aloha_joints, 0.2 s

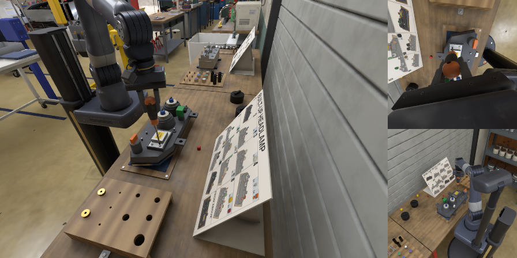R joints 37 22 84 0 73 32, 398 -257 1117, 0 0 -100, -94 -35 0, 32. Torso joints 561. Base. Camera 649 -701 1417, -20 76 -63, 97 23 -3
[0.650, 0.388, 1.471, 0.003, 1.279, 0.567, 0.29, 0.561, 0.000, 0.000, 0.000]

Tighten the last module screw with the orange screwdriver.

[0.650, 0.391, 1.469, 0.003, 1.281, 0.113, 0.00, 0.561, 0.000, 0.000, 0.000]
